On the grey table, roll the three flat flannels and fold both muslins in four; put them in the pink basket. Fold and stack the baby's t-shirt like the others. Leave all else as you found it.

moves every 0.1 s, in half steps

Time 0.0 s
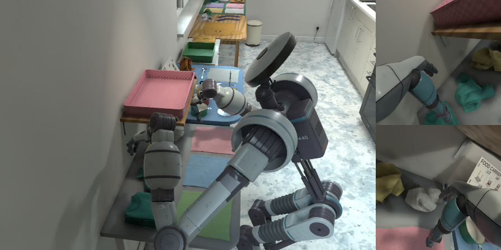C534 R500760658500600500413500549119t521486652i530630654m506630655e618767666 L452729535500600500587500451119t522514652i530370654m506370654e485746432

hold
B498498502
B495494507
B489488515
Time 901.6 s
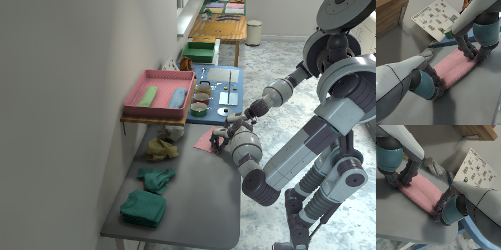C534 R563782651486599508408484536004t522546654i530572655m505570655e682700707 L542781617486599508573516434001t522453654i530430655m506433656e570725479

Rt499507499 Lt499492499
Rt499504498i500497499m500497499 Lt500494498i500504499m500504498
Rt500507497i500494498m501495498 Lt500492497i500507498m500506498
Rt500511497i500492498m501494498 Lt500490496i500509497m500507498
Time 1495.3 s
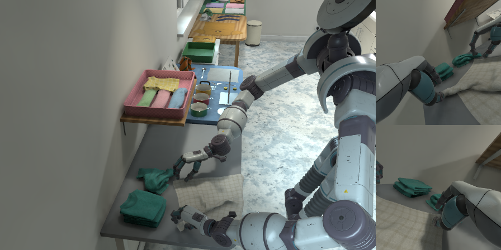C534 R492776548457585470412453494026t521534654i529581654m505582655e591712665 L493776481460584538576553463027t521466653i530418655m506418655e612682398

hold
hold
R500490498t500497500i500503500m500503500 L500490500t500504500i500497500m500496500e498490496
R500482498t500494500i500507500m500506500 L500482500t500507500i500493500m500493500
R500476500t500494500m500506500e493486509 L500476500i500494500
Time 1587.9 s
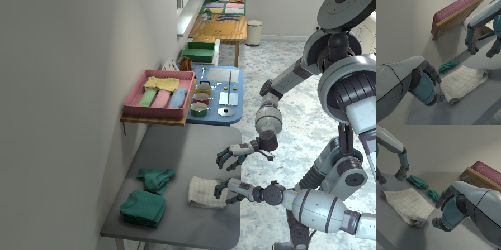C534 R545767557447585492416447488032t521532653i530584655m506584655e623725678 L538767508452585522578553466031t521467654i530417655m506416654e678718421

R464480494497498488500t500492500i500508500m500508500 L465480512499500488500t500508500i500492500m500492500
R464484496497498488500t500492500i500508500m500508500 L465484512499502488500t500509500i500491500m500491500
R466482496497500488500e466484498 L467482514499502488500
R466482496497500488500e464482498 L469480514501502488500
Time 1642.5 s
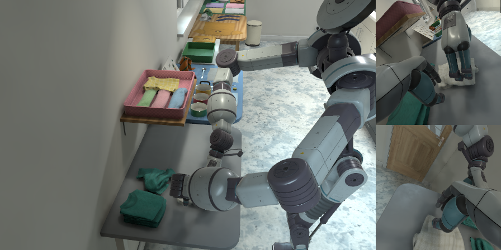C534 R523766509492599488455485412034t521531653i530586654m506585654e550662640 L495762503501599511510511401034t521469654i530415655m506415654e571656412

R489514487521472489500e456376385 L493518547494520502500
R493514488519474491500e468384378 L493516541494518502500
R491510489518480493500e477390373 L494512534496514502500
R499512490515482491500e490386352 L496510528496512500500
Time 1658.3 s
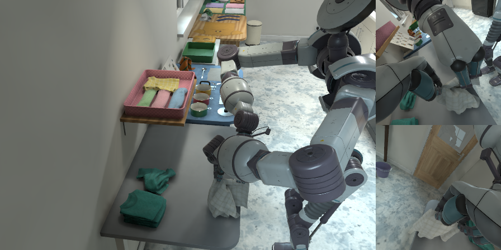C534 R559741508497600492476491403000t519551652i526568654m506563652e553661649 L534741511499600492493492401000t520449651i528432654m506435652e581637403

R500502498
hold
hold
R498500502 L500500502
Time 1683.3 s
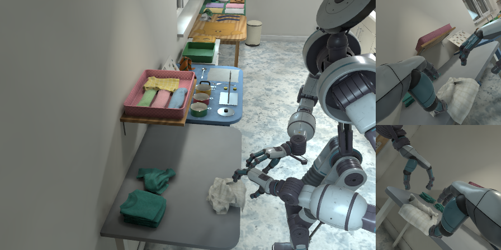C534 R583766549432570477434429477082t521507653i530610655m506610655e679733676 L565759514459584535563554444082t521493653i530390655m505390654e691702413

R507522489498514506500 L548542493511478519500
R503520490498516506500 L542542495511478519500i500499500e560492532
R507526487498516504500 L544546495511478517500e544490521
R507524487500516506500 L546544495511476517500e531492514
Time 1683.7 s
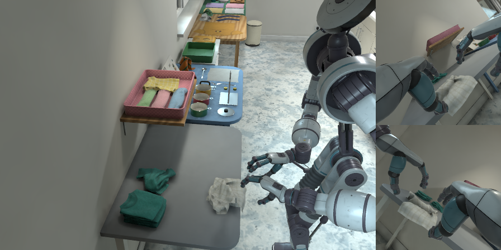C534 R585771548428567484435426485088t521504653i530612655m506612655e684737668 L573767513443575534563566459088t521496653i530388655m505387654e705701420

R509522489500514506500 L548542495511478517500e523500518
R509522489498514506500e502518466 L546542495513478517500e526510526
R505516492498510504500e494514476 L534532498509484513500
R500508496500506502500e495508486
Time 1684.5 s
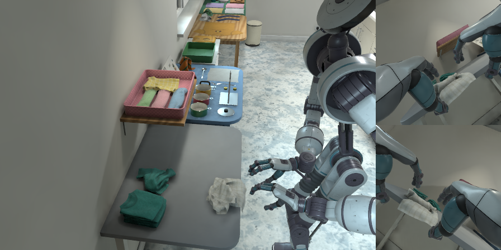C534 R586775546424564491437423492088t521504653i530612655m506612655e684741660 L582774512430565530559576475088t521496653i530388655m505387654e710702425

hold
hold
L498502500
hold
hold
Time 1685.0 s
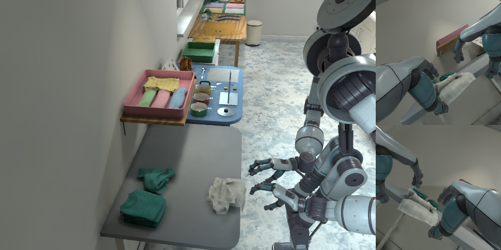C534 R586775546424564491437423492088t521504653i530612655m506612655e684741660 L582775512430565530559576475088t521496653i530388655m505387654e710702425

hold
R490510501 L492512507500500502500e478512494
R480522499500500502500 L483524511e459524491
R472528498500500504500 L475532514502500504500
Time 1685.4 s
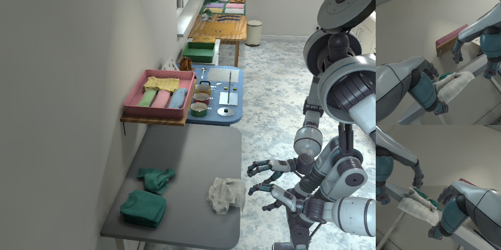C534 R584778546423563491437422492088t521504653i530612655m506612655e683741660 L580778513429564530558577475088t521496653i530388655m505387654e706704424

R474528496498500504500 L475534514
R474526498 L477532514502500504500
R476526498498500502500 L479532515
R476526498500500504500 L477532514502500502500
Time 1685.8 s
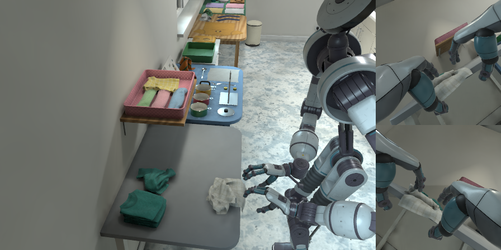C534 R578783545421561490439421493088t521504653i530612655m506612655e679743657 L575784516427561531557579476088t521496653i530388655m505387654e699711426

R478526496 L475530514500500502500
R478520500500500502500 L477524510500500502500e481526515
R478514502 L480516505e487518511
R480512503 L480510503e486514507
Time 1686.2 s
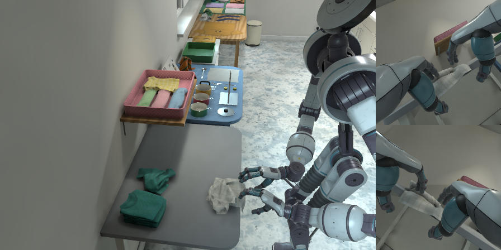C534 R574787545420560491441420493088t521504653i530612655m506612655e676745655 L570789518426560531555580476088t521496653i530388655m505387654e695717429

R480510501 L480510501e486512505
R480510503 L480510501e486512505
R478510504 L480510501e486512505
R480510503 L480512503e486514507
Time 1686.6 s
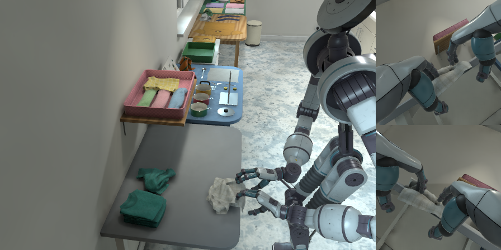C534 R569789545420560491441420493088t521504653i530612655m506612655e674745655 L566791518427560531556580476088t521496653i530388655m505387654e692719430

R478508504 L478508504e486514507
R480506503 L480504503e488512507
R480502503 L482500503e490508505
R480498503 L480498503e490508505
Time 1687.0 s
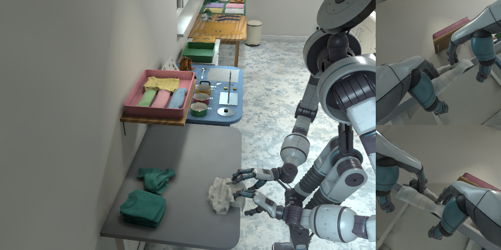C534 R565790546420560491441420493088t521504653i530612655m506612655e671746654 L562792519427560531556580476088t521496653i530388655m505387654e690722431

R480498503 L480498503e490508505
R480500503 L480500503e490510507
R480498501 L480498501e490508505
R480500501 L480498501e490508505
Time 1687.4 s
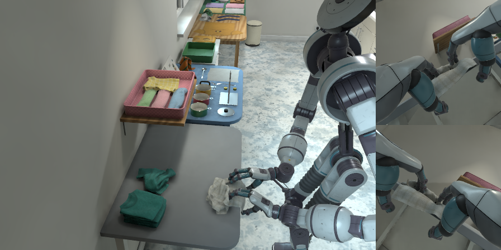C534 R561790547420560491441420493088t521504653i530612655m506612655e669746654 L558791520427560531556580476088t521496653i530388655m505387654e688724432

R480498501 L480498501e490508505
R482498503 L480498503e490508505
R482498503t500501500i500498500m500498500 L482498503t500498500i500502500m500502500e490508505
R488496503t500505500i500495500m500496500 L490494501t500495500i500505500m500505500e498502502
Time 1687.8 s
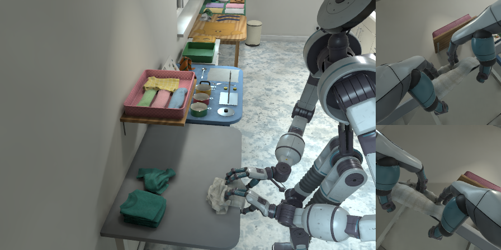C534 R557789547420560491441420493086t521504653i530611655m506611655e667746654 L554791520427560531556580476086t521495653i530389655m505388654e685725433

R498494500i500496500m500496500 L498490498m500505500e504498500
R504490500m500499500 L504486498t501489500i500507500e508494497
R506492500t500511500i500493500m500496499 L506488500t501477499i500515500m500507500e508494497
R504490500t500501500i500499500m500499500 L504486500t501476498i500516499m500509499e508496497
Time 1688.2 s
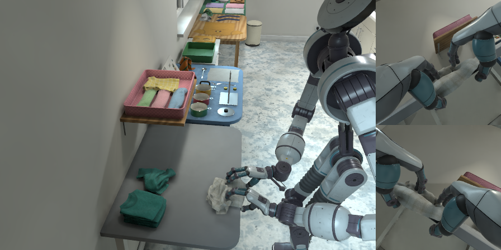C534 R558788547420560491441420493072t522513653i530604655m506606654e667746654 L554788520427561531556580476058t522478653i530403655m506396654e687724433

R504494500t500507500i500495500m500496500 L504488500t501483498i500513499m500511499e508496497
R508496499t500499500i500498500m500499500 L506488500t500490498i500507499m500509499e508494497
R510492501t500501500i500499500 L510486497t500493499i500502500m500506500e510490495
R514496499t500510500i500494500m500496500 L514488497t500493499e514490497
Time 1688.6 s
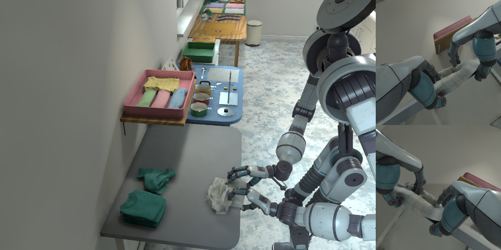C534 R559787547420560491441420493070t522513653i530602655m506605654e668745655 L555787520426560531555580476050t522479653i530411654m506406653e687724432

R516498499t501519498i500489499m500493499 L518490497t500493500i500498501e516490497
R516496499t501519498i500488499m500493499 L516490497t499494500e516490497
R514494499t500497499i500501500m500500501 L516492497e514490495
R514490497t499496500i500504501m500499501 L514494497t500494499i500498500m500499501e512490495
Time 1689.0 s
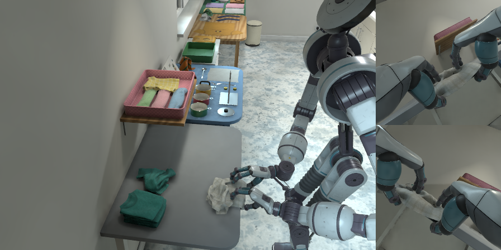C534 R562786547420559490441420493061t522516653i530594654m506599654e669745655 L558786519426560531555580477051t522480654i530410655m506407654e690722431

R516490499t499503500i500500501m500500501 L514494497t500498499i500496500m500498501e512492497
R514494501t500511500i500493500m500498500 L512494497t500502500i500495500m500497501e510492497
R512496501t501517498i500489498m500496499 L514498497t499500500i500501500m500502500e510492497
R508492499t502524496i500484497m500491498 L508494497t500497500m500501500e508492495
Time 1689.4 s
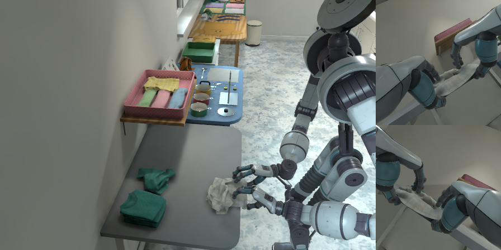C534 R565784547420560490441420493042t522528652i530586653m506596654e671745656 L561784519427560531556580476051t521478653i530407655m506406655e692720430

R510494499t502525494i500483496m500489498 L508496497t500487498i500508499m500504499e506494496
R506494500t501517496i500489498 L508494497t500498500i500501500m500502500e506494496
R502492500t498485503i500515503m500502502 L508494499t500494499i500504499m500504499e506494498
R500496500t497477504m500504502 Lt500504501i500498501m500500501e504496500
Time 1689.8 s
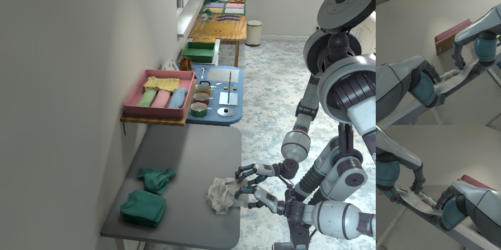C534 R566783547421560491440420493032t522533652i530583654m506589654e672745656 L562783518427560531556580476040t522471652i530412654m506410654e693719430

R500500500i500514502
Rt499495500
Rt500502500 Li500499500
hold
Rt500502500
hold
Rt500502500m500499500 Lt500498500i500502500m500502500
R502500500 L502500498t500497499m500502499
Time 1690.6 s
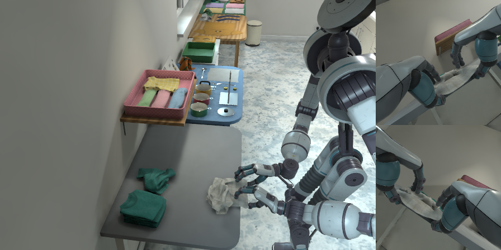C534 R566783547421560491441420493046t521524653i530591654m506591654e672744656 L562783518427561531556580476045t522474653i530409655m506409655e693719430

Rt501509498i500495499m500497499 Lt500492499i500506499m500504499
R504500500t500502500i500498500m500498500 L504500498t500498500i500503500
R504500502t500503500i500496500m500496500 L504500500m500501500
R506500502t500501501i500497501m500496501 L504500498t500492499i500506499m500503500
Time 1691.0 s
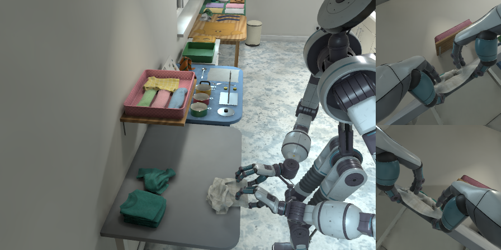C534 R567783547421560491440420493039t522529653i530588654m506588654e673744656 L563783518427561531556580476037t522470653i530413655m506412654e694718429

Rt500503500i500496500m500495500 L504498498t500499500i500502500m500502500
R504500500t500504500i500496500m500495500 L504498498t500498500i500504500m500505500
R504500500t500504500i500495500m500495500 Lt500499501i500503501m500504501
R504500500t500504500i500496500m500495500 L502500500i500505500m500504500
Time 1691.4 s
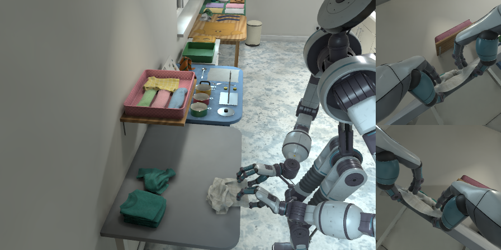C534 R568783547421560491440420493028t522533653i530583655m506581655e673744657 L564783518427561531556580476028t522467653i530418655m506417655e694717429

R504500502t499504500i500495500m500495500 L504500500t500496500i500505500m500505500
Rt499504500i500495500m500496500 L504500498t500495500i500505500m500506500
R502498500t500504500i500495500m500496500 Li500504500m500505500
R502500500t500504500i500495500m500495500 L502500498t500496500i500506500m500505500
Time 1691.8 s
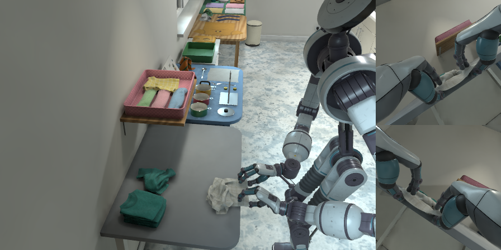C534 R569783547420560491441420493017t521538653i530576655m506576655e674744657 L564783517427561531556580476017t522462653i530425655m506423655e694717428

R504502500t500504500i500495500m500495500 L504502498t500495500i500506500m500506500
R504504502t500504500i500495500m500495500 L506504498i500506500m500505500
R504502500t500504500i500495500m500495500 Lt499495500i500506500m500506500
Rt500504500i500495500m500494500 L502502500t499495500i500506500m500506500
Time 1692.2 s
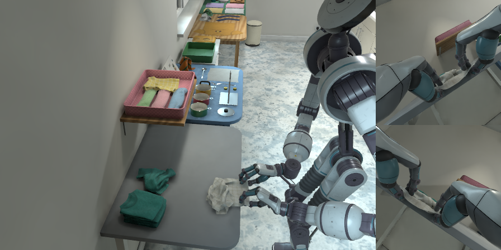C534 R569784547420560491441420493006t522543653i530570655m506569655e674744657 L565784517427561531556580476005t522457653i530431655m506430655e694717428

Rt500504500i500494500m500494500 Lt500495500i500507500m500506500
Rt500505500i500494500m500494500 Lt500495500i500506499m500506500
Rt500505500i500494499m500495499 Lt500494500m500506500
Rt500506500i500494499 Lt500493500
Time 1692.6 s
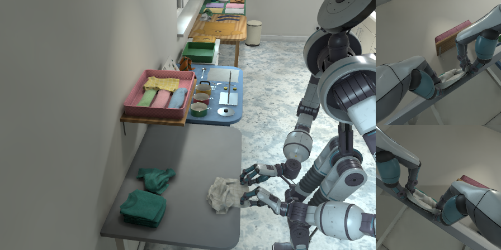C534 R569784547421560491441420493000t521545654i530565656m506563655e674744657 L565784517427561531556580476000t521453654i530436655m506438655e694717428

Rt500507498i500494498 Lt501487496i499510497m501504498
Rt502520493i499485495m501492497 Lt503475490i499518493m501508495
Rt503531487i498478490m501488494 Lt505465484i498525489m501511494
Rt504535485i498476489m501487493 Lm501511494
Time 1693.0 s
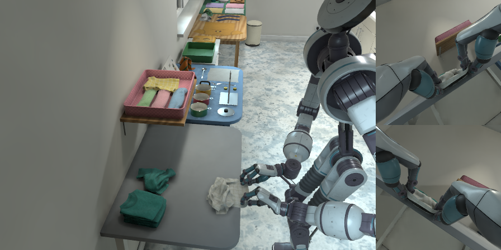C534 R569784547420560491441420493000t521546654i531563655m506562655e674744657 L565784517427561531556580476000t521451654i531438655m506440654e694717428

hold
hold
hold
hold
R496490500500500496500 L498490502500500498500
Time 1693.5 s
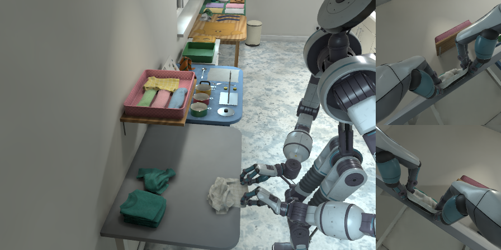C534 R569784547420560491441420493000t520546654i529563655m504562655e674744657 L565784517427561531556580476000t521451654i531439655m507440655e694717428

R494480500502500494500 L496480502498500494500e521498511
R492472499502500494500 L494472504497500492500e529496514
R494474498499500492500 L496472504497500492500e529498518
R492468499499498490500 L492468505497502492500e529498518
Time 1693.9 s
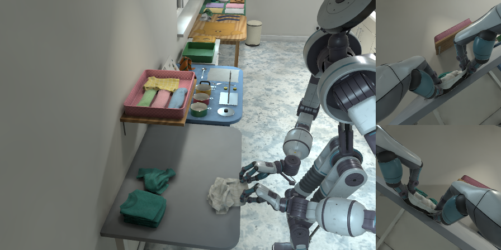C534 R568779547423563491437423492000t520547654i529564655m504561655e675744657 L564779518429564530559577475000t521450654i531438655m507440655e699716430

R492470501499496486500 L494470500497502488500e536498524
R490466501499496486500 L492466501497502486500e539504537
R492470501499496486500 L492470501497504486500e541508545
R496480500 L496482500499502490500e528508534
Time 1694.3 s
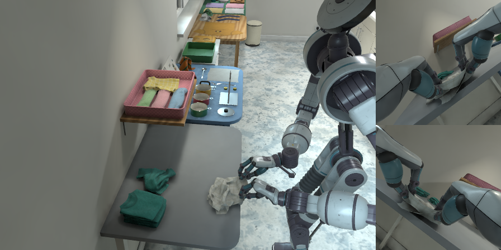C534 R567773547430571488430429491000t520547654i529564655m504561655e674743660 L563773518436571530565570472000t521450654i531438655m507440655e706717437

L498492500
hold
hold
hold
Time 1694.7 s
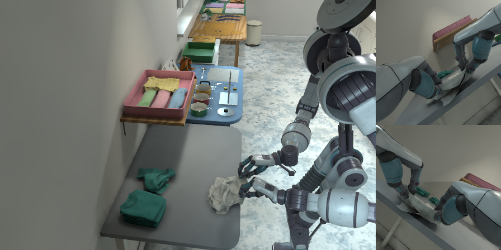C534 R567772547431571488429430490000t520547654i529564655m504561655e674743660 L563772518438572530566569472000t521450654i531438655m507440655e708717439

hold
hold
hold
R506506500500502502500 L506504498500500502500
R510512499500502504500 L510506497498498504500
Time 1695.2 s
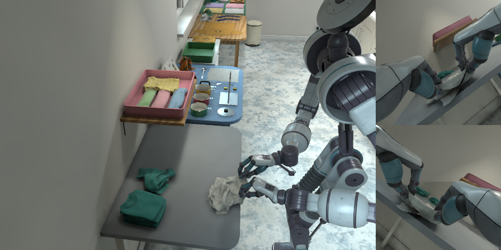C534 R567773547431571489430430491000t520547654i529564655m504561655e674743660 L563772518437572530566570472000t521450654i531438655m507440655e707717438

R514516497500502506500 L514508497498498506500
R512516497503502508500 L514508499500498506500
R512518497502502506500 L512510499500498506500
R512516497500502506500 L512510497500498504500
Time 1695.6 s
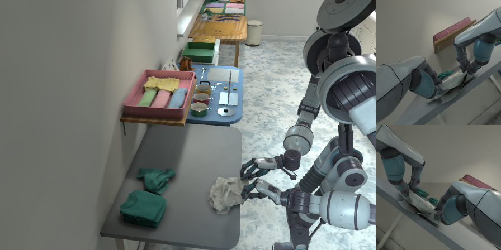C534 R569776546427568490433427491000t520547654i529564655m504561655e676743658 L566774517434569529564572473000t521450654i531438655m507440655e706715434

R512516499501502508500 L512508497500498504500
R512518499501502508500 L510508497500500504500
R510518499499500508500 L510508499502500506500
R510518499499500508500 L510508497
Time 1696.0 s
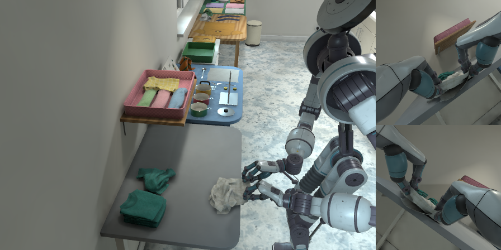C534 R572779546424564491437423492000t520547654i529564655m504561655e677744657 L568775517431567529561575474000t521450654i531438655m507440655e704713430

R510518499499500508500 L510508497502500504500
R510516497499500508500 L510506499502500504500
R508510499
R502504500 L502502500
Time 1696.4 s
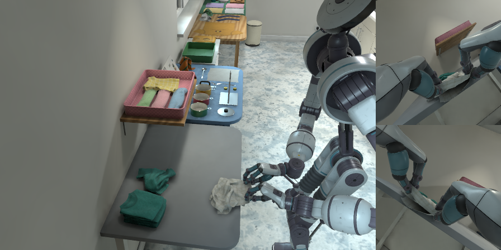C534 R573782546420560490441420493000t520547654i529564655m504561655e677744657 L570777517430565530559576475000t521450654i531438655m507440655e702712428

hold
hold
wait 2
L494500500e505504508
L488500501498500498500
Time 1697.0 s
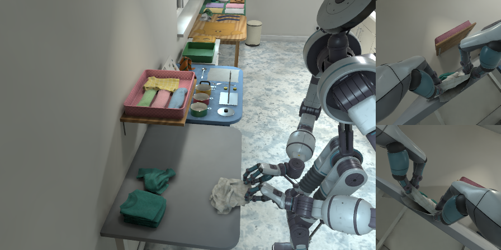C534 R573782546421560490441420493000t520547654i529564655m504561655e678744657 L569777517430565530559576475000t521450654i531438655m507440655e702712428

L484498503498500496500
L484498503
L484498503500500498500
L486500503500500496500
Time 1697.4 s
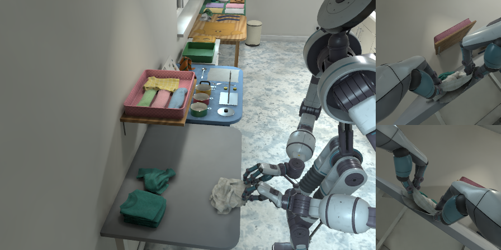C534 R573782546421560490441420493000t520547654i529564655m504561655e677744657 L566776517431566529561575474000t521450654i531438655m507440655e702714431

L486506503498500494500
L486510503498500494500
L486514501498500494500
L486514501498500494500t504467485i497522490
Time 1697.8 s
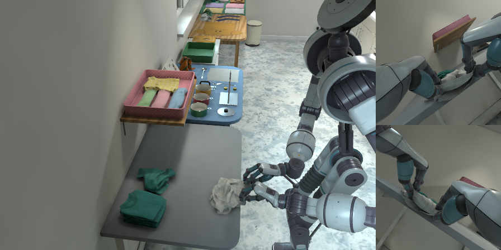C534 R573782546421560490441420493000t520547654i529564655m504561655e677744657 L563778518434569528564572473000t521450654i531438655m507440655e703717435

L488508503498500494500t503475490i498515494m500505496
L492500503t502487496i499503499m499501498
L496494502t500500499i498495500m499494500
L496494500t500498499i497498499m500497500
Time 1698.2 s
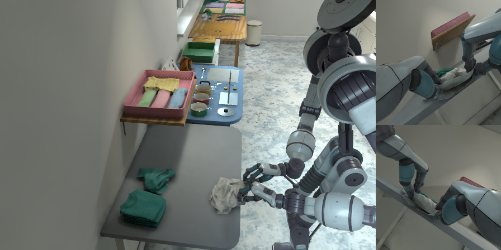C534 R573782546421560490441420493000t520547654i529564655m504561655e677744657 L562779518435571528565570472000t520451654i531436655m506437654e704719438

L496494500t502501500i498495499m500494501
L494496502t503498499i500492500m500498500
L494496502t503501499i500488499m500496500
L494494502t502500500i500496498m500499500
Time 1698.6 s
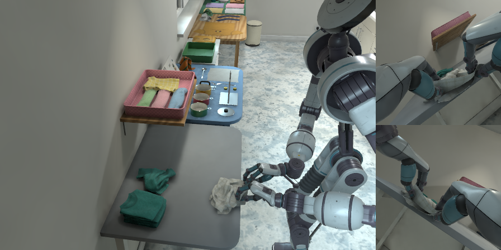C534 R573782546421560490441420493000t520547654i529564655m504561655e677744657 L561778519435571528565570472000t522451653i529429655m506432654e704720439

L496494502t500505500i500499499m500496500
L496494502i500501500m500496500
L498496494t499507500i501497501m500493500
L497498486t499509500i501493501m500492500
